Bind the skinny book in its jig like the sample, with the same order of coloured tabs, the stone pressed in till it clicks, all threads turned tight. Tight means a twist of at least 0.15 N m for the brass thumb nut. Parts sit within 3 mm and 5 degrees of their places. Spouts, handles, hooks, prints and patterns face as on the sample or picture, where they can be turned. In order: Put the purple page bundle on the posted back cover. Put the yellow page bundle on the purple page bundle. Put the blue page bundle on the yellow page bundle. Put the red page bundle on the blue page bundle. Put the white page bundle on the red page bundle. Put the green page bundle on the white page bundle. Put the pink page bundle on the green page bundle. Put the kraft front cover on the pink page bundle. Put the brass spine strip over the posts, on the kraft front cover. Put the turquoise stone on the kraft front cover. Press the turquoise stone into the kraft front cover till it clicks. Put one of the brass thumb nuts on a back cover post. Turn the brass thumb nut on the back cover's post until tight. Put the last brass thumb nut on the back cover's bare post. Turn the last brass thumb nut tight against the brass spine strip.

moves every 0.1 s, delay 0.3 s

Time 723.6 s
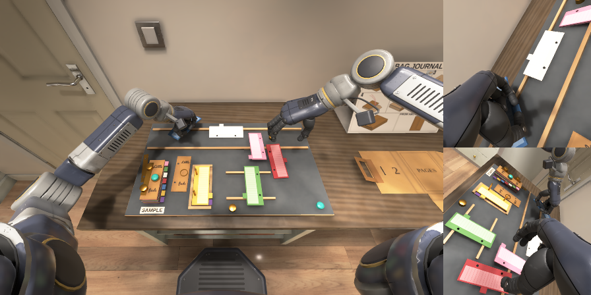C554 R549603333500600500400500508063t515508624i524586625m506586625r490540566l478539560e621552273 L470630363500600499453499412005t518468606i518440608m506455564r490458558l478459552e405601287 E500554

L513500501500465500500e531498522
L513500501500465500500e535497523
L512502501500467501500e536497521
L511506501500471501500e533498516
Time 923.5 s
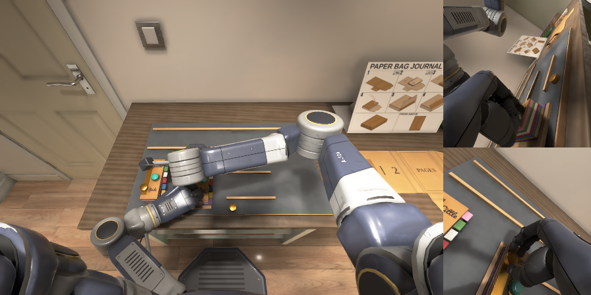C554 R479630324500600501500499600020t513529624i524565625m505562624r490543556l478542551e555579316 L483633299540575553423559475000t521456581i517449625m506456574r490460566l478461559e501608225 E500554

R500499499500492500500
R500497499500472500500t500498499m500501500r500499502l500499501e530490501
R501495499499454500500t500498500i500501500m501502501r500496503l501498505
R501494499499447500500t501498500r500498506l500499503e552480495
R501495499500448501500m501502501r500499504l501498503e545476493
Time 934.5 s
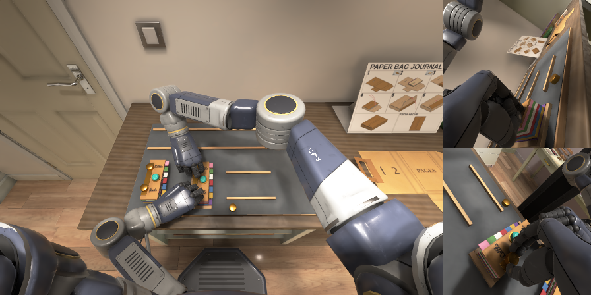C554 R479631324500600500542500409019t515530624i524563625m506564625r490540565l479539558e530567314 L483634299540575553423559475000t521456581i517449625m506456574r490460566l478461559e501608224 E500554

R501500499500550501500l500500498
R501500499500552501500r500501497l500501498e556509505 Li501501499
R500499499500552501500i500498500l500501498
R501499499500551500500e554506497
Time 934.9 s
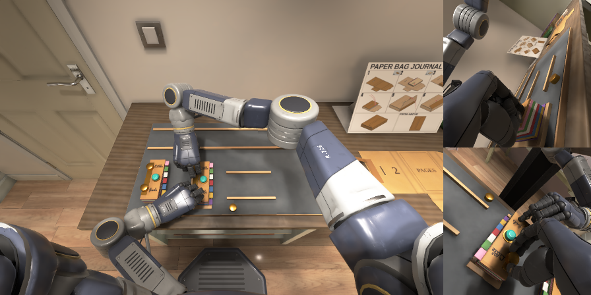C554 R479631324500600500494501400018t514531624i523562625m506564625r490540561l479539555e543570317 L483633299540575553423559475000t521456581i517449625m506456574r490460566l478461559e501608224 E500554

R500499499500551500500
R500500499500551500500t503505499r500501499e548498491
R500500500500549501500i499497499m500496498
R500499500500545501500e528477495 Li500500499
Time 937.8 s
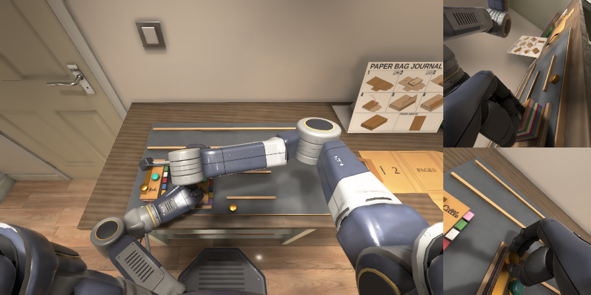C554 R479630324500600500499500600016t513531624i524562625m506562624r489543556l478541551e555583314 L483633299540575553423559475000t521456581i517449625m506456574r490460566l478461559e501608225 E500554

Rm500502500
Ri500502500r500500501l500500501
R500499499500499500500t502499500r500499502
R500498499500481500500t503499501m500501501r500498506l501498505e520490502
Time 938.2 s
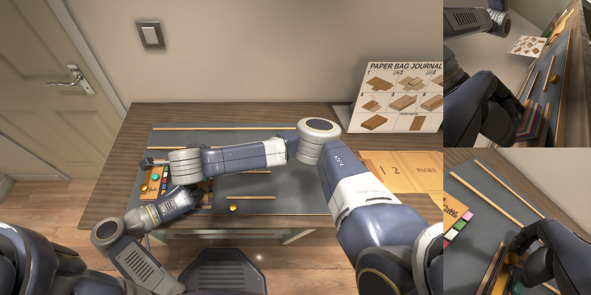C554 R479630324500600500500500600023t511528624i524566625m506566624r489543556l478541551e555583314 L483633299540575553423559475000t521456581i517449625m506456574r490460566l478461559e501608225 E500554

R500496499500458500500t503499501r500499504l501499504
R501495499500446500500e554482496
R501495499500445501500t502500500m500501500r500500502l500500502e550480493
R500496499499451501500t501500500e538474495
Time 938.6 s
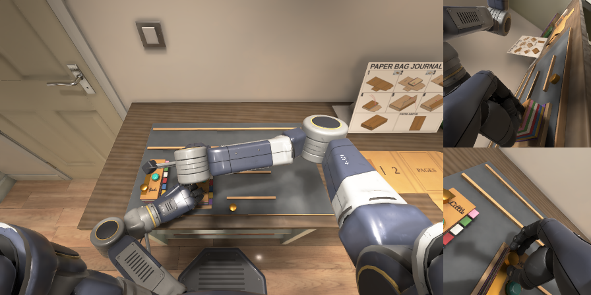C554 R479630324501600500480500598025t513526624i524567625m506566625r490541560l478540555e559582315 L483633299541575553423559475000t521456581i517449625m506456574r490460566l478461559e501608225 E500554

R500499499500458501500r500500502l500500502e524477496
R499501500500463501500r500500502
R500502500500465501500r500500502
R500502500500465501500l501500501
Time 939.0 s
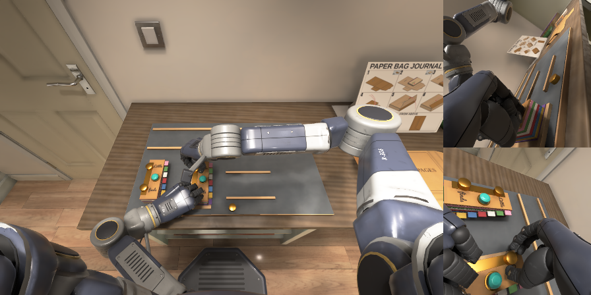C554 R479629324501600500418501557026t515526624i524567625m506567625r490541563l478540557e577573313 L483633299540575553423559475000t521456581i517450625m506456574r490460566l478461559e500608225 E500554

R499502500500464500500r500499501
R499502499500466500500r500499501
R499501499500479501500l500499501
hold
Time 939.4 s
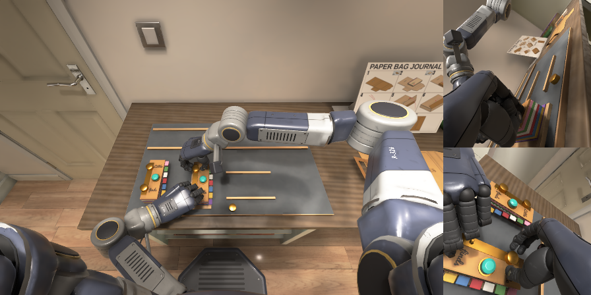C554 R479630324500600500400500508026t515526624i524567625m506567625r490541565l478540559e581569312 L483634299540575553423559475000t521456581i517450625m506456574r490460566l478461559e500608225 E500554

hold
hold
Rt500505500i500495500m500496500
hold
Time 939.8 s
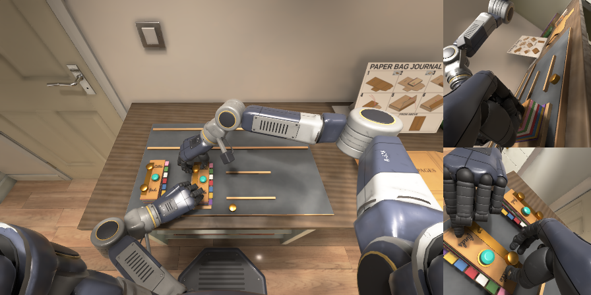C554 R479631324500600500401500483026t515526624i524567625m506567625r490540566l478539560e579574312 L483634299540575553423559475000t521456581i517450625m506456574r490460566l478461559e501608225 E500554

Rt500505500i500495500m500496500
R500500499500499500500i499499500m501500500
Rt501508498i499496499m500497499r500500498l501500498
Rt502515495i498493497m500494497r500500497
Rt502517494i499491497m499492497l501500497
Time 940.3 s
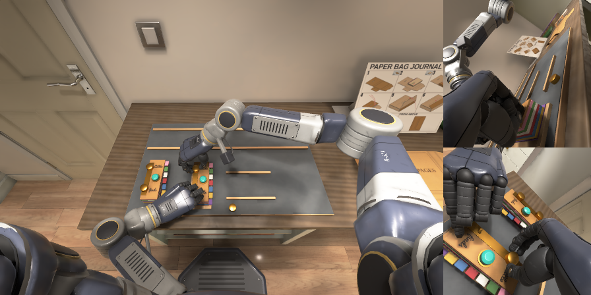C554 R479631324500600500401500483019t515530625i524563626m506564625r490540566l478539560e579574312 L483634299540575553423559475000t521456581i517449625m506456574r490460566l478461559e501608225 E500554

Rt502517494i499490497m500491497r500500497
R499499499500508500500r500500497l501500497 Li500499500
R499500499500522499500t501516495i498490497m500491497e507484501
R500500498500532499500r500500497l500501498e507482501
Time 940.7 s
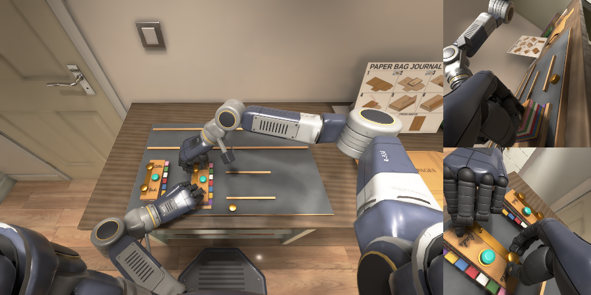C554 R479631324500600500402500482016t515533624i524563625m506564625r490540563l479539557e579574312 L483634299540575553423559475000t521456581i517450625m506456574r490460566l478461559e501608225 E500554

R500500498500535500500t503517495l500500498e506503497
R499500499500538500500t506516495i498493498r500501497l500500498e500534492
R499500500500540500500t509515495i498494498m500492496l500501498e492554488 Li500500499
R500499502501535500500t509513497i498496499m500492497e486551487
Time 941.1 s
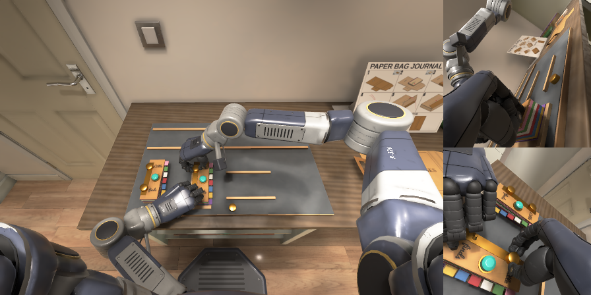C554 R479630323501600500401501516015t511533624i524561625m506564625r490540560l479540554e582571312 L483633299540575553423559475000t521456581i517449625m506456574r490460566l478461559e501608225 E500554

R500499501501520500500t510512497r500501499l500501499
Rt510512497i498493498r500501499l500501499
R499501499500501500500t508512497m499495498
Rt507511497i499493498m499496498r500501499
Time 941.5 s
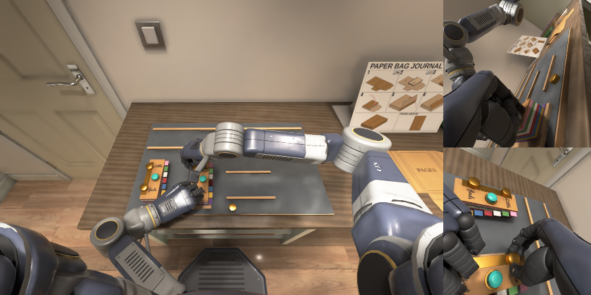C554 R479630324500600500419500559015t510533624i524562625m507564625r490541558l478541552e578587308 L483633299540575553423559475000t521456581i517449625m506456574r490460566l478461559e500608225 E500554

Rt507516495i498491497m499494498r500502500
Rt505524491i498487495m500491496
R500501499500506499500t502525490i498487495m500490496r499501500
R500501499500520499500t502525490i498487495
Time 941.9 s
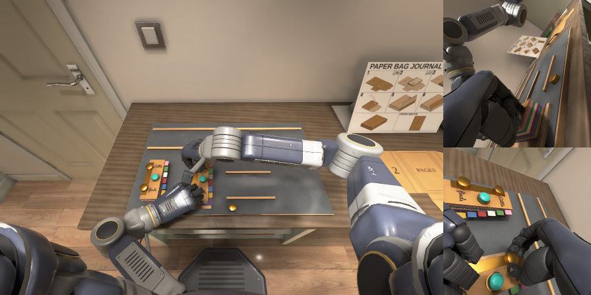C554 R479631324500600500423500564016t517532624i524562626m506562624r490542556l478541551e577589307 L483634299540575553423559475000t521456581i517449625m506456574r490460566l478461559e500608225 E500554

R500501499500532500500m500489496
R500501500500537500500r500500499
R501501500500532500500e470507503
R501501501501518499500t509524491i497489496m499486493
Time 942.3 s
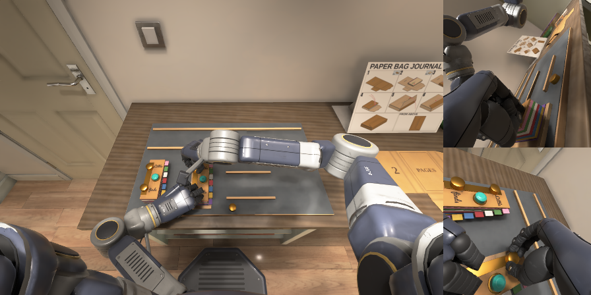C554 R479631324500600500432500573014t516533624i524561625m506562625r490543557l478542551e575591308 L483634299540575553423559475000t521456581i517449625m506456574r490460566l478461559e500608225 E500554

R502501501501507499500
Rt512524491 Li500501499
hold
Rt508515496i498493498m500492497
